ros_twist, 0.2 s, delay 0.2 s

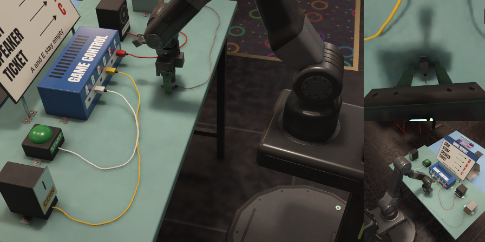R 481 -1 14, 0 0 -100, 22 -98 0, 46. Base. Camera -41 977 966, 32 -63 -71, -91 -40 -5

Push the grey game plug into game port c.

twist: {linear: {x: 0.005, y: 0.001, z: 0.001}, angular: {x: 0.00, y: 0.00, z: 0.00}}
gripper: {position: 0.000}
cmd_vel: {linear: {x: 0.000, y: 0.000}, angular: {z: 0.00}}
